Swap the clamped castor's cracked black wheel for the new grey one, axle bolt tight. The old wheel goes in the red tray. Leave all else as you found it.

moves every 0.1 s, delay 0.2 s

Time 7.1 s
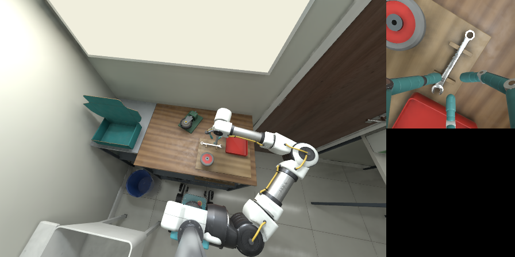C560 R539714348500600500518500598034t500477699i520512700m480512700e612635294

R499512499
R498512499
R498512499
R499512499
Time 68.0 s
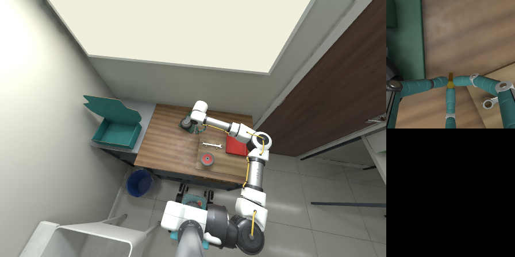C560 R510727372500600500543500410008t500489699i509505699m491505700e582652315

R500503499
hold
Rt500508497i490495496m511493495
Rt500503499i497498499m504498499
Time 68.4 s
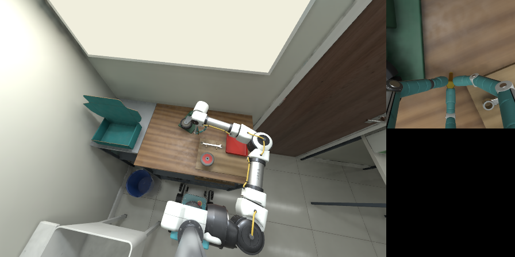C560 R510728372498600500543501410008t500489699i509505699m491505700e583653315

Rt500499500i501500500m499500500
Rt500499500i501501500m499500500
Rt500498500i501501500m498501500
Rt500498500i502501500m498501500
Rt500495500i504503500m494503500
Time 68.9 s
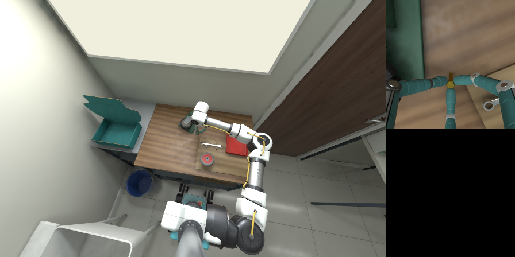C560 R510728372498600500543501410012t500487699i511506699m490506700e583653315

Ri504502500
hold
Rt500499500
hold
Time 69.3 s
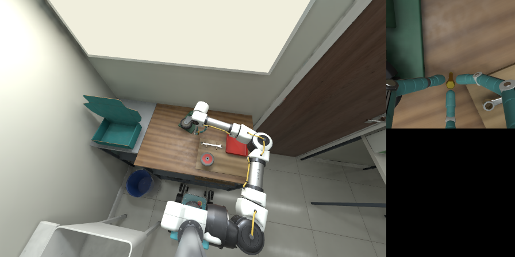C560 R510728372498600500543501410023t500482699i515509699m484509700e583653315

hold
hold
hold
Ri500501500
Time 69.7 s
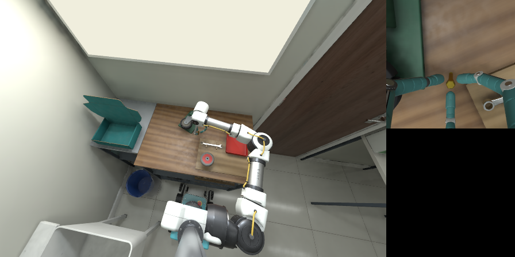C560 R510728372498600500543501410024t500482699i516509699m484509700e583653315

Rm500500499
hold
R499498499t500497500i503501500m497502500
R499495499t500491500i508504500m493504500
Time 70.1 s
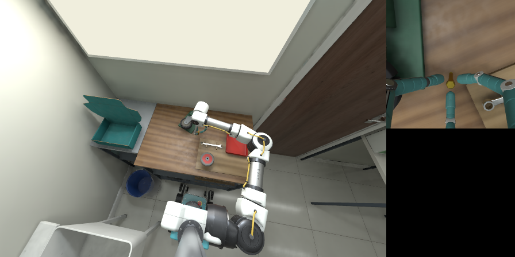C560 R510728372498600500543501410024t500482699i516509699m484509699e583653315

R499491499t500487500i512507500m488507500
R499489499t500484500i514508500m486508500
R499488499t500484500i515508500m485509500
R499487499t500484500i515508500m485508500
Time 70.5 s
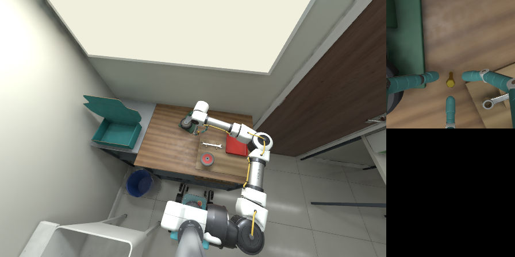C560 R510726372498600500543501410053t500467700i528516699m472516699e583652314

R499484499t500484500i515509500m485508500
R499481499t500484500i515509500m486508500
R499478500t500486500i512507500m488507500
R498477501t500492500
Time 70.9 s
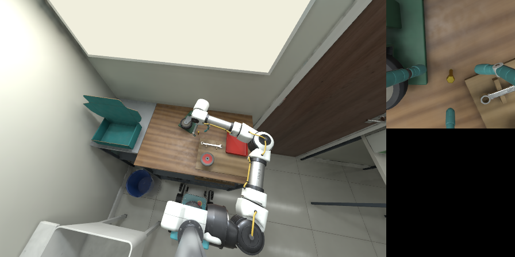C560 R510720372498600500543501410103t500442700i550529700m450528700e583650314

R496478502
R491481504
R486484507e484490505
R482490510
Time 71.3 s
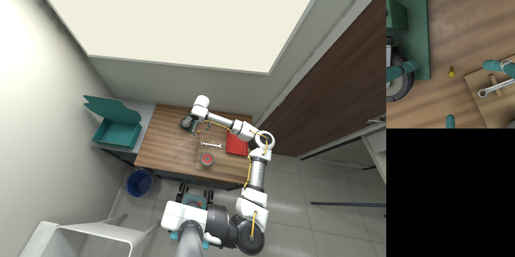C560 R509714373498600500543501410113t500437700i554531700m445531700e582647315

R480494512
R479498513
R479498514500501499500
R479499513
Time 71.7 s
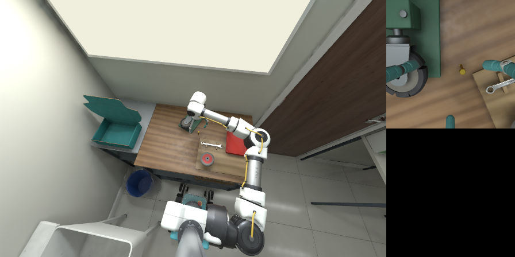C560 R503712377498600499543500410113t500437700i555531700m445531700e574645317

R478499513
R478499513501500499500
R478499514
R479499514
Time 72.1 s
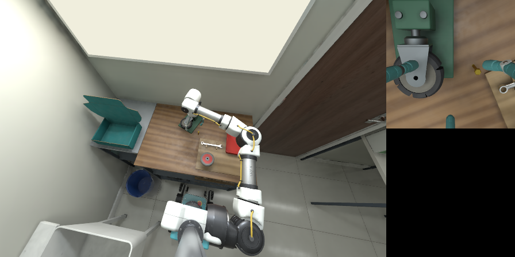C560 R497712382499600499542500409113t500437700i555531700m445531700e565645319

R479499513
R479499513
R480500512500500499500
R484504510
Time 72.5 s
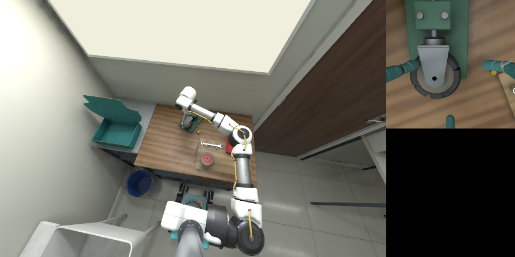C560 R490712387499600500543500410113t500437700i555531700m445531700e555645321

R489507506e481502500
R494507503
R497503500501500500500
hold
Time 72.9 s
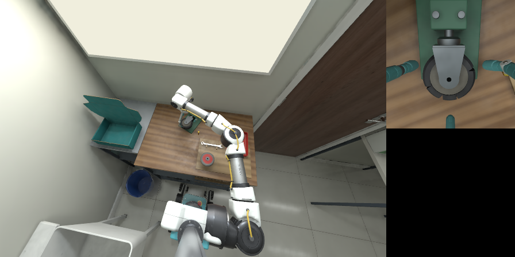C560 R486714390500600499543499410113t500437700i555531700m445531700e547646321

hold
R500499499
hold
hold
R499508499
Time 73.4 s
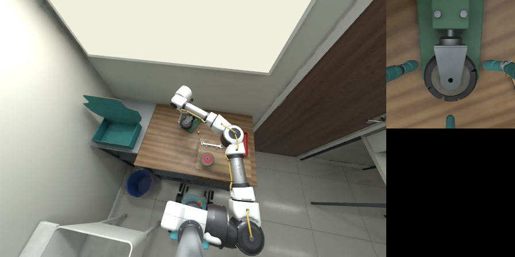C560 R486714390500600500543500410113t500437700i555531700m445531700e548646321

R499517499
R499524499
R499524499
R499516499
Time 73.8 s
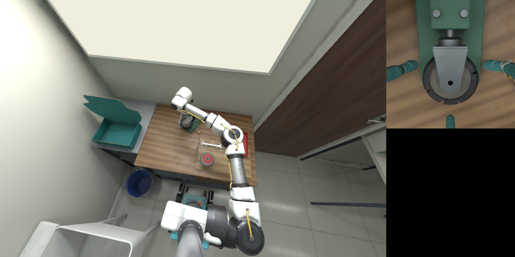C560 R486718390500600500543500410113t500437700i555531700m445531700e548648321

hold
hold
Rt500502500i498499500m502499500
Rt500504500i496498500m504498500
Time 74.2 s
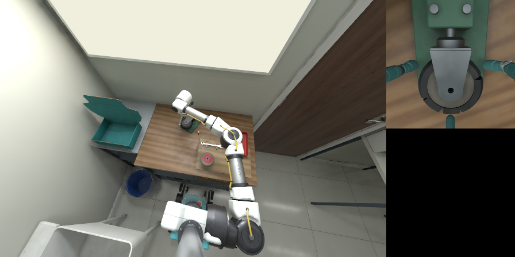C560 R486723390500600500543500410113t500437700i554531700m445531700e548651321

Rt500505500i496498500m504498500
Rt500505500i496498500m504498500
Rt500505500i496498500m504498500
Rt500505500i496498500m504498500
Rt500505500i496497500m504498500
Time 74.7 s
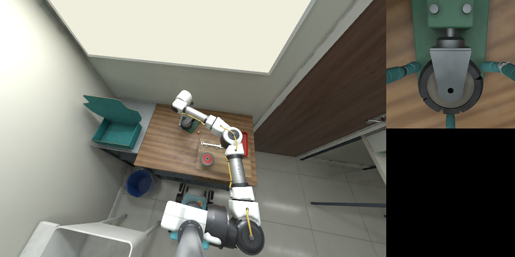C560 R486723390500600500543500410102t500443700i550529700m450529700e548651321

Rt500499500i500499500m501500500
Rt500506500i492495500m508495500
Rt500513499i483491499m517490499
Rt500519498i476487497m523486497
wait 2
R496499494t500516498
R492499489
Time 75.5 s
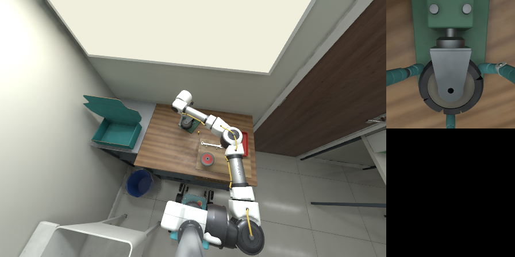C560 R486723390500600500543500410094t500448699i546527700m453527700e548651321

R488499482
R485498478e505497499
R482498474
R480497471
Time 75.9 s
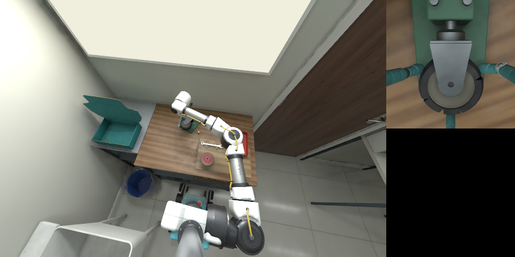C560 R483723386500600500543500410094t500448699i546527700m453527700e550651321

R479491470
R482482471
R493469478500501500500
R508460484500503500500e516477497
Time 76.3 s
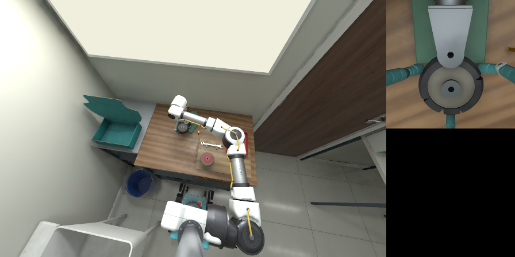C560 R477721375500600500543500410094t500447699i547527700m453527699e551649321

R534467486500506500500
R557481484500510500500
R574492481499512500500
R581496478499514500500e579501480
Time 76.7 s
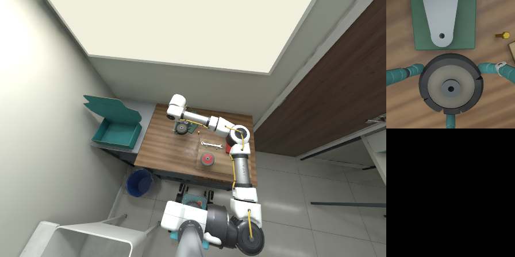C560 R483711371500600501539500408094t500448699i547527700m453527700e563643320

R583498477499514500500e578500474
R583498477499514500500e574498469
R583499477499514499500
R583499476499514499500
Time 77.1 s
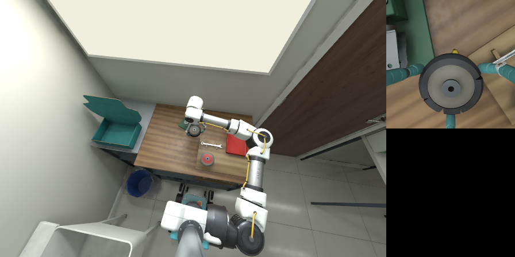C560 R509710364499600500524501403094t500448699i547527700m453527700e589643311

R582499476499515499500t500516499i477489497
R582499477500515500500e561504451
R582498477500514500500e556502448
R582498477500514499500e551503446
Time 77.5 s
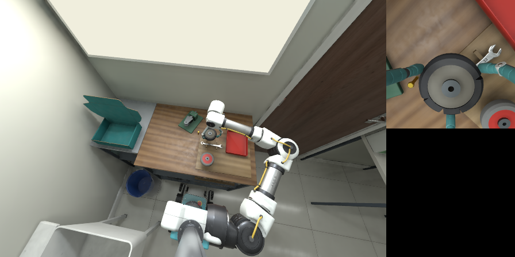C560 R537710357500600500507500400094t500448699i546527700m453527699e611644297

R582498477499514499500e546504444
R579499478499514499500e540504445
R570503481499512499500
R557509484499510499500
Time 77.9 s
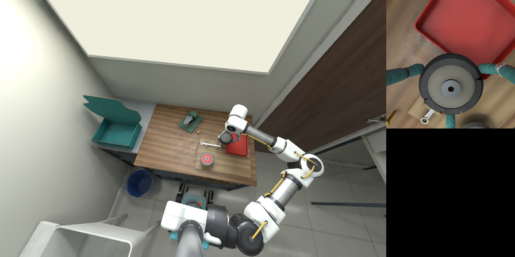C560 R565710350499600500490500401094t500448699i546527700m453527699e627645278

R536516490
R518521494500503499500
R505516497
R500508499
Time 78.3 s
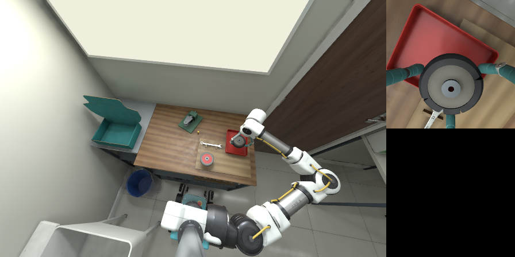C560 R583714345500600499479499402094t500448699i546527700m453527699e633648268

hold
hold
Ri477488497m523488497
hold
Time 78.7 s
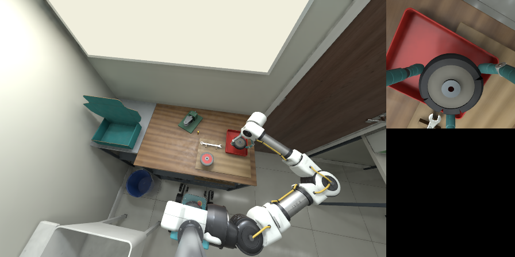C560 R584718345500600500479500402094t500448699i546527700m453527699e633649268

R498503499500499500500
R498512500500498500500
R498522500500497500500
R498528500
R499528500
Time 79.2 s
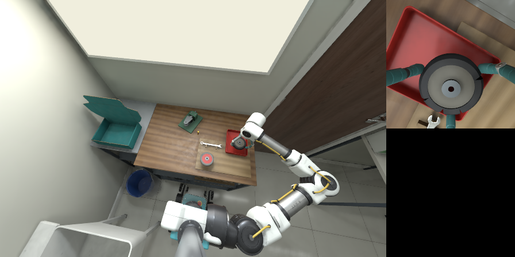C560 R584723345500600500481500402094t500448699i546527700m453528699e633651268

R499523499
R499517499
R499512499e501503498
R499508499
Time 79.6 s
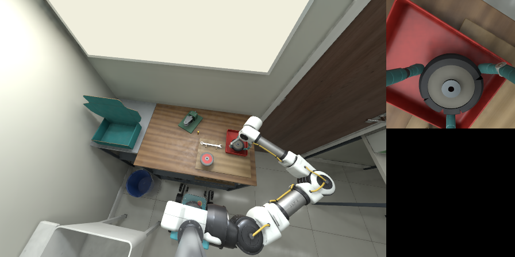C560 R584730345500600500482500402094t500448699i546527700m453528699e633655268

hold
R498501499t500508500i488494499m512493499
Rt500499500i500500501m500500501
Ri501500500m499500500
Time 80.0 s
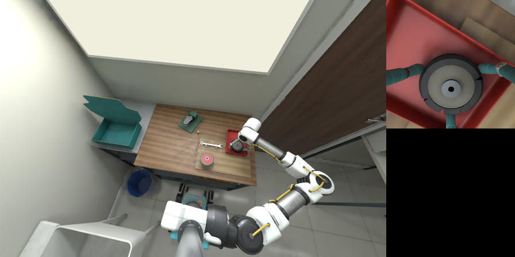C560 R584733345500600500482500402096t500447699i547528700m452528700e633655268

Rt500499500i501501500m499501500
Rt500498500i501501500m499501500
Rt500497500i502501500m498501500
Rt500494500i504502500m496502500
Rm497501500
Rm499500500
Ri501500500
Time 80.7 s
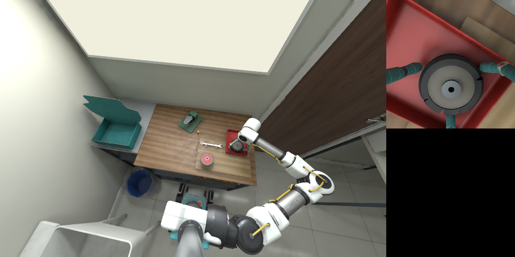C560 R584733345500600500482500402106t500441699i551530700m448530700e633655268

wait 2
R499487499
R499476499
R499464500t500500501
R497459499t500497501i502501500m498501500
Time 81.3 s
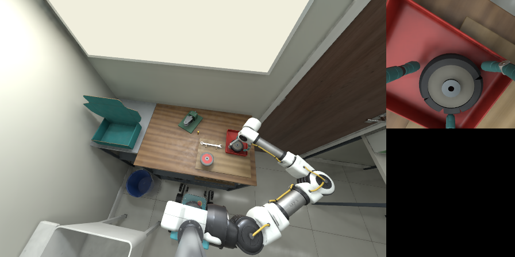C560 R584730345500600500482500402108t500440699i552530700m448530700e633654268

R485462493t500495501i504502500m496502500
R470469486t500496500
R450481477500501500500e494489510
R436491470m499501500e491492516
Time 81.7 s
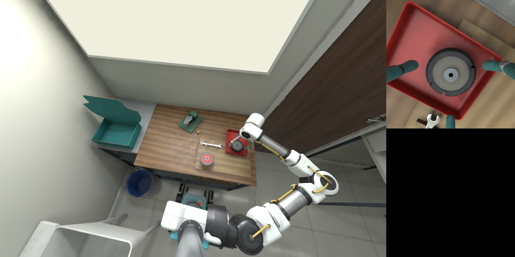C560 R580718344500600500482500402116t500435700i556532700m444532700e633650269

R426498465e487493522
R423501463499501500500
R423501463
R424502463500502501500
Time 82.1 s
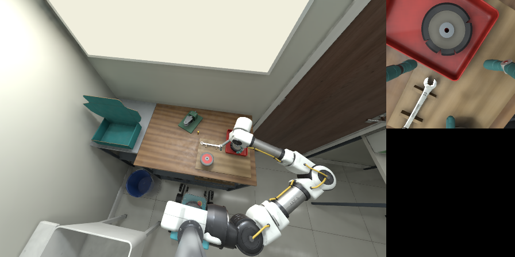C560 R557716333501600500481500402117t500435700i556532700m444533700e628647276

R429502466
R437501470e470495534
R450501476499501501500
R463500482
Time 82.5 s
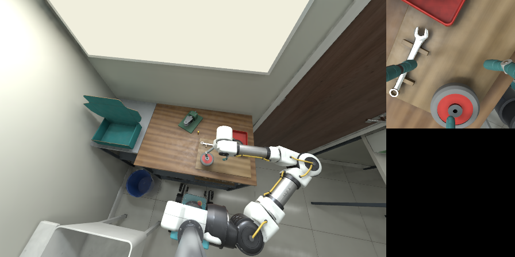C560 R533717322500600501479501402117t500435700i556532700m444533700e618646290

R477500488
hold
hold
R499499499500500500500
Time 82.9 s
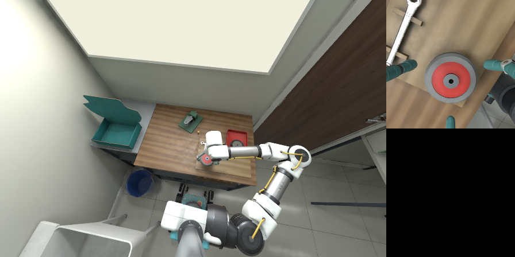C560 R524717317500600500478500402117t500435700i556532700m444533700e613644295

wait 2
R499505500
R499512499
R499517499
R499517499
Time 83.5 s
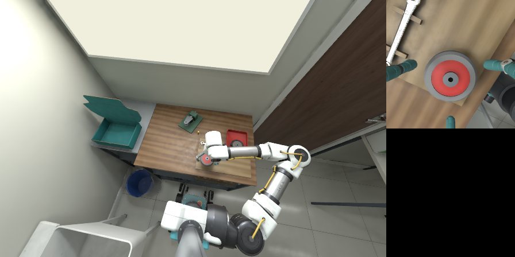C560 R524718317500600500478500402117t500435700i556532700m444533700e613645296

R499516499
R498515499
R498510499
hold
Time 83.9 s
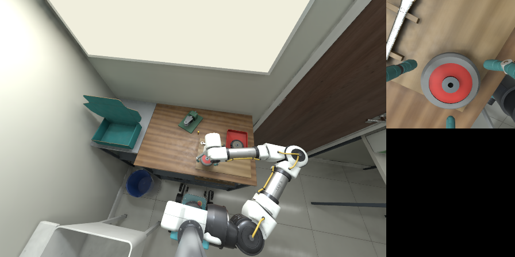C560 R524724317500600500478500402117t500435700i556532700m444533700e613649296

R499501499
hold
Rt500502500i499499500m502499500
Rt500504500i497498500m504498500
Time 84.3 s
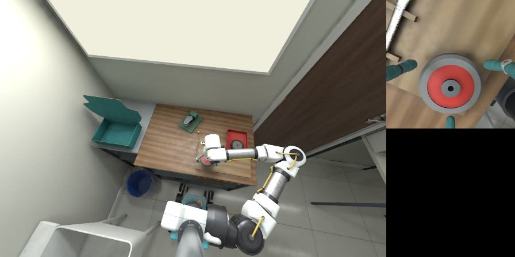C560 R524726317500600500478500402117t500435700i556532700m444533700e613650296

Rt500504500
Rt500504500i496498500m504498500
Rt500504500i496498500m504498500
Rt500504500i496498500m504498500
Rt500504500i496498500m504497500
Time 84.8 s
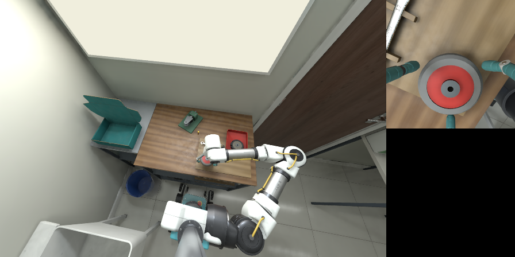C560 R524726317500600500478500402107t500440700i552530700m448530700e613650296

Rt500504500i496498500m504497500
Rt500504500i496498500m504497500
Rt500500499i496498500m499500500
Rt500504500i495497500m505497500
Rt500511500i487492499m514492499
Rt500518498i480488497m523487497
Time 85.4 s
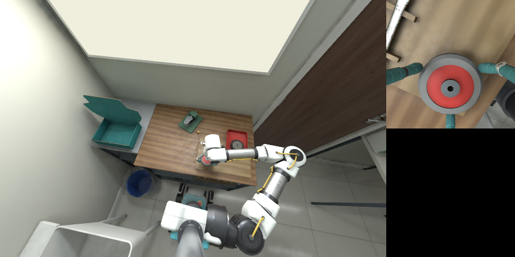C560 R524726317500600500478500402096t500445699i546527700m452527700e613650296

Rt500518498i478487497m523487497
Rm523486497
Rt500516499
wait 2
R498490499
R498481499
R498472500
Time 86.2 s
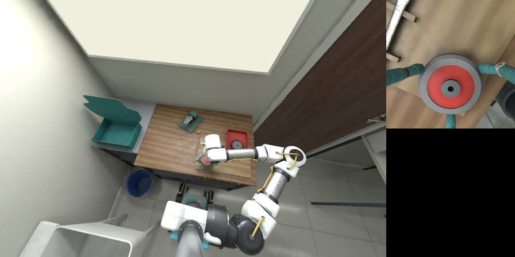C560 R524726317500600500478500402094t500447699i546527700m454527700e613650296

R497467501
R491465508500497500500
R482466518500493500500e483478511
R467475533500488500500
